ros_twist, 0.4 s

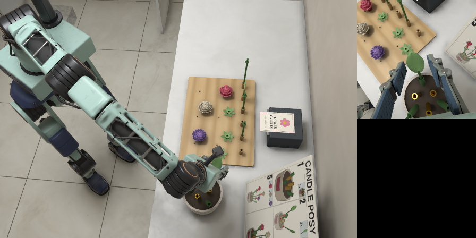R 699 70 140, -2 55 -84, 100 4 0, 48. Camera 916 -268 1162, -35 34 -87, 78 62 -7

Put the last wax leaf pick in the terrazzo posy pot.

twist: {linear: {x: 0.001, y: -0.011, z: 0.020}, angular: {x: 0.00, y: 0.00, z: 0.00}}
gripper: {position: 0.048}
